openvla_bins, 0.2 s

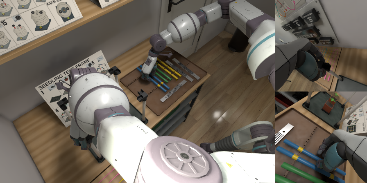R 91 -107 1222, 18 43 89, -72 67 -17, 20, tips 21 38 153, 33 78 155, 9 78 155. L -206 181 714, 2 57 82, 6 -82 57, 21, tips 21 -37 152, 33 -79 154, 8 -78 154. Base. Camera 1003, -1 -57 -82

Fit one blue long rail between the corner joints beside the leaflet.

128 128 128 128 128 128 42 128 128 128 128 128 128 128 128 128 128 130 131 128 128 128 13 128 128 128 128 128 128 128 128 128 128 128 128
